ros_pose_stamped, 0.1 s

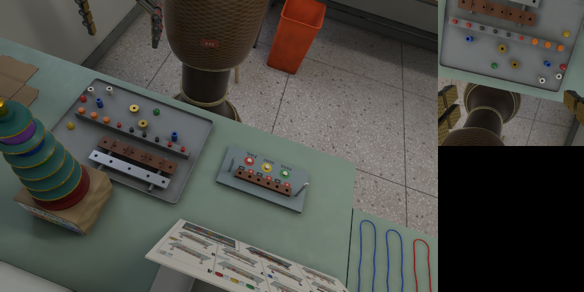R 463 -197 283, 0 0 -100, 0 -100 0, 132. Base. Camera 1015 -1 743, -53 8 -84, -6 99 13
pose: {position: {x: 0.4630, y: -0.1970, z: 0.2835}, orientation: {x: -1.000, y: 0.000, z: 0.000, w: 0.001}}
gripper: {position: 0.1320}
base: {forward: 0.0000, left: 0.0000, turn_left: 0.000}

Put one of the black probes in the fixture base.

pose: {position: {x: 0.4706, y: -0.1928, z: 0.2770}, orientation: {x: -1.000, y: -0.026, z: 0.001, w: 0.001}}
gripper: {position: 0.0920}
base: {forward: 0.0001, left: 0.0001, turn_left: 0.000}
